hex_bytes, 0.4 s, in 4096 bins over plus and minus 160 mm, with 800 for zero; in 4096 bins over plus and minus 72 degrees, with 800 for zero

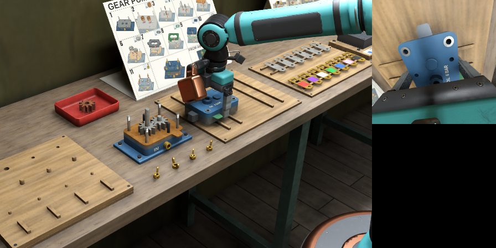R 96 763 1333, 0 100 0, 68 0 -73, 98. Camera 795, 2 53 85, 100 -3 0

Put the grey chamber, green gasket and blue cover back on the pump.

7747FC598800800800340
